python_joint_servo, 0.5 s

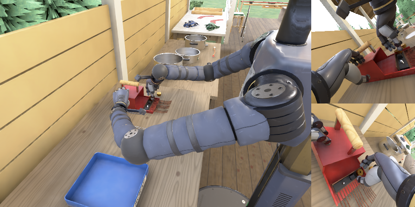R joints 45 25 -53 98 10 -111 90, 563 -182 50, 1 -2 -100, 67 -75 2, 33, tips 15 23 124, 24 71 125, 7 71 125, -10 40 66, -21 39 59. L joints 64 21 -91 64 22 19 46, 651 -67 67, 35 -63 -69, -32 61 -72, 49, tips 15 -15 124, 21 -78 125, 5 -79 125, -12 -79 122, -28 -81 109. Torso joints 737. Base. Camera 157 630 628, 35 -74 -57, -91 -42 0
right.servo_j([0.783, 0.429, -0.934, 1.719, 0.182, -1.932, 1.567])
right.gripper.move(0.033)
right.move_thumb(0.015, 0.023, 0.124)
right.move_index(0.024, 0.071, 0.125)
right.move_middle(0.007, 0.071, 0.125)
right.move_ring(-0.010, 0.040, 0.066)
right.move_little(-0.021, 0.039, 0.059)
left.servo_j([1.111, 0.368, -1.591, 1.124, 0.376, 0.335, 0.803])
left.gripper.move(0.049)
left.move_thumb(0.015, -0.015, 0.124)
left.move_index(0.021, -0.078, 0.125)
left.move_middle(0.005, -0.079, 0.125)
left.move_ring(-0.012, -0.079, 0.122)
left.move_little(-0.028, -0.081, 0.109)
torso.move(0.737)
base.move(0.000, 0.000, 0.000)

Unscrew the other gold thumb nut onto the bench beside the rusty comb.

right.servo_j([0.772, 0.427, -0.939, 1.697, 0.173, -1.905, 1.570])
left.servo_j([1.117, 0.355, -1.624, 1.098, 0.373, 0.333, 0.825])
left.gripper.move(0.033)
left.move_index(0.021, -0.076, 0.125)
left.move_middle(0.005, -0.059, 0.121)
